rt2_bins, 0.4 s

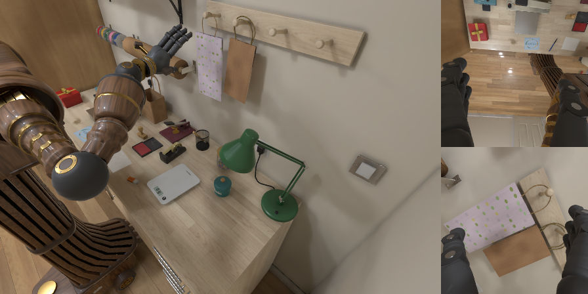R 573 -314 602, 98 21 2, 7 -41 91, 126, tips 0 -83 141, 23 81 143, 0 80 143, -23 81 143. L 340 515 764, 0 0 -100, 0 -100 0, 126, tips 0 76 145, 23 -74 147, 0 -74 147, -23 -74 147. Camera 86 -991 879, 54 51 -67, 70 -72 2

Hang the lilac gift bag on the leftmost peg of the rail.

0 129 126 128 128 128 127 0 128 128 128 128 128 128 128 128 128 128 128 128 132 127 129 128 128 127 0 128 128 128 128 128 128 128 128 128 128 128 128
